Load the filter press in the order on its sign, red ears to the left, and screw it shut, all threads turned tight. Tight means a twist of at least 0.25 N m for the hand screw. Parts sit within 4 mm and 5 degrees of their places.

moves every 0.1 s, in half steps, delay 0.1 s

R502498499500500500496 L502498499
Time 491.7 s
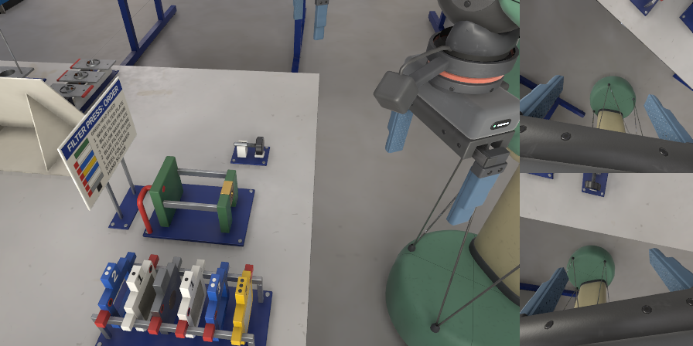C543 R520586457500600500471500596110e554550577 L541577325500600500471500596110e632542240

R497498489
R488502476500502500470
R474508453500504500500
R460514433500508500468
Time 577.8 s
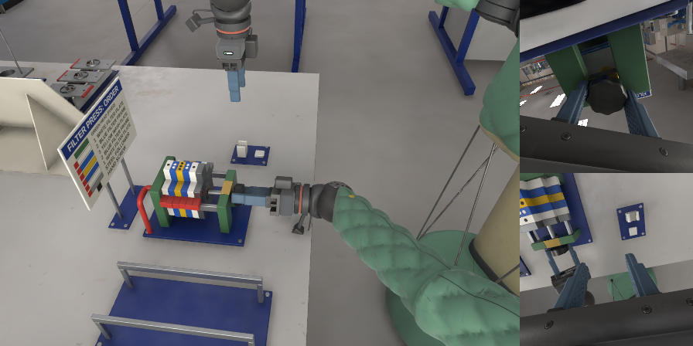C543 R481608426500600500513500599051e526556544 L478650391401500513490436424049e573592279

L502498499446500506500
L502498499459500505500e476460528
L503498497465500505500
L503498497466500503500
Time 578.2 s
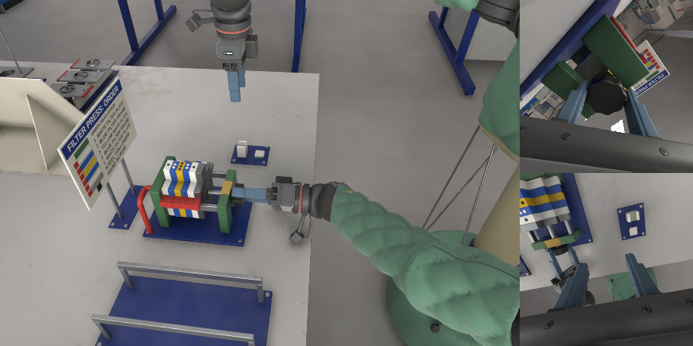C543 R481608426500600500513500599051e526556544 L478650391401500513493417445049e569584283

L502496499511500499500
hold
hold
hold
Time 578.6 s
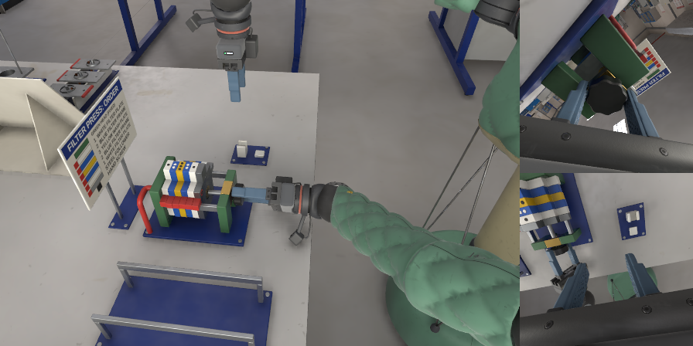C543 R481608426500600500513500599051e526556544 L478650391401500514493417445049e569584283

hold
L502496499496500501500
L502496499487500501500
L502496499481500503500
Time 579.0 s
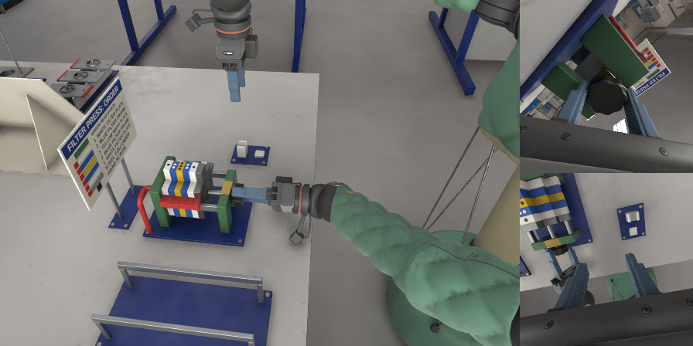C543 R481608426500600500513500599051e526556544 L478650391401500514493416446049e569584283

L502496499481500503500
L502496499487500503500
hold
hold
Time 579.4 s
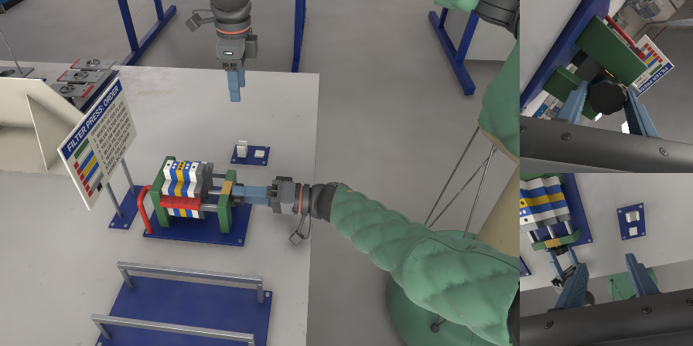C543 R481608426500600500513500599051e526556544 L478650391401500514494412453049e568581284

L502496499502500501500
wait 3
L502496499502500501523
hold
hold
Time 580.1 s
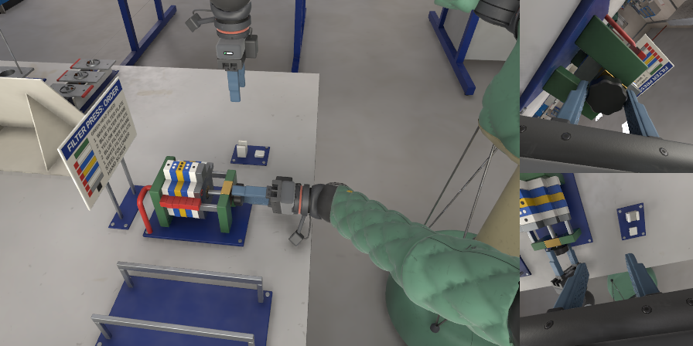C543 R481608426500600500513500599051e526556544 L478650391401500514494412453050e568581284

hold
L508496500498500499500
L521496500496500501500
L540492497
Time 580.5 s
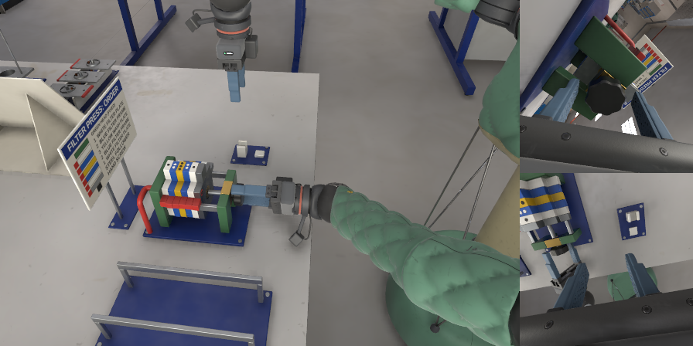C543 R481608426500600500513500599051e526556544 L479650391401500514494411454072e568581284

L560484492
L570466488
Re494506492 L565438489500498500500e520464474
L554418494e517446478
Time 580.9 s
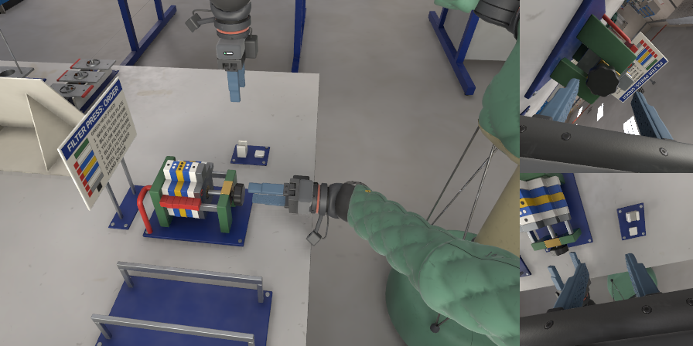C543 R481608426500600500513500599051e526556544 L489648390401500514494411455072e571580280

Re494508492 L545416496500500500500
L537426496
L526452495
L516462496
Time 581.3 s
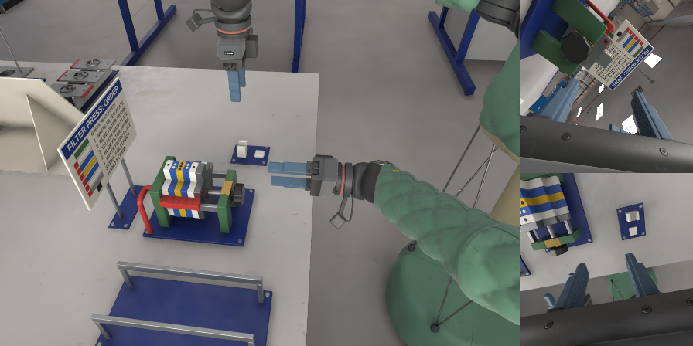C543 R481608426500600500513500599051e526557544 L499631389401500514494411455072e576568274

L509482496
hold
hold
L502498501
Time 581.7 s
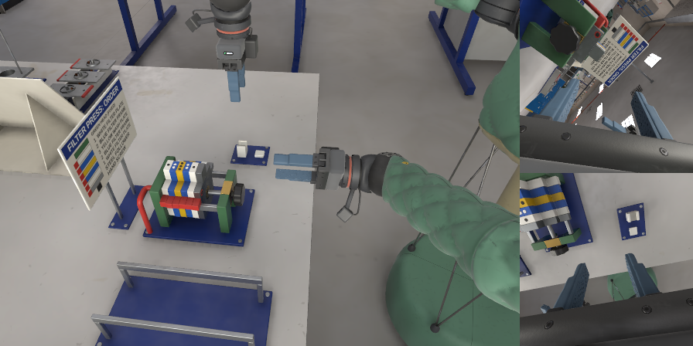C543 R481608426500600500513500599051e526557544 L500628388401500514494411455072e577566273

hold
hold
L504496499
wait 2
L502498501
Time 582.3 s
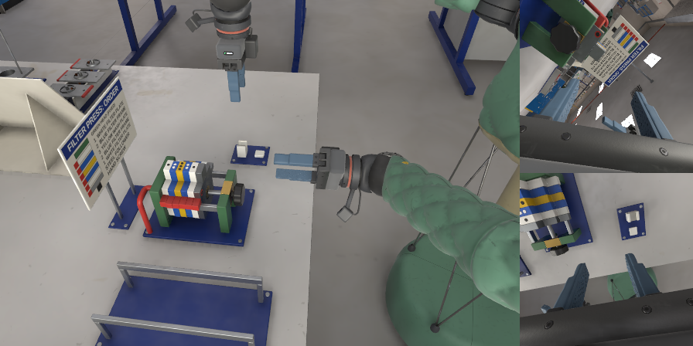C543 R481608426500600500513500599051e526557544 L500628388401500514494411455072e577566273

hold
hold
hold
hold
hold
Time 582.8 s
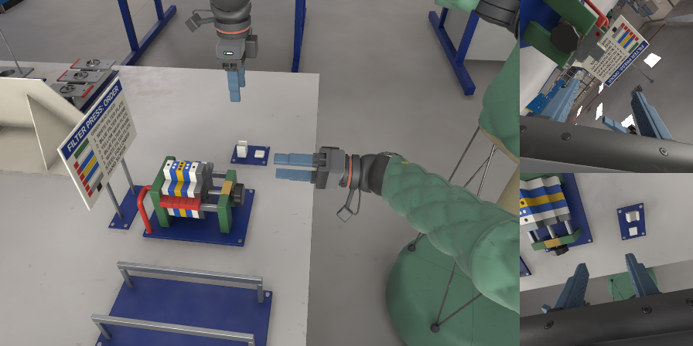C543 R481608426500600500513500599051e526557544 L500628388401500514494411455072e577567273

hold
hold
hold
hold
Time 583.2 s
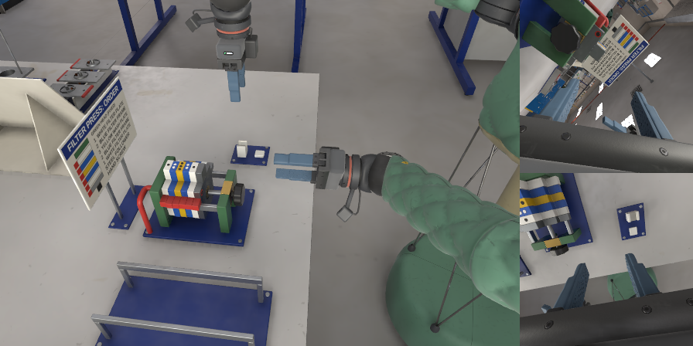C543 R481608426500600500513500599051e526557544 L500628388401500514494411455072e577567273

done
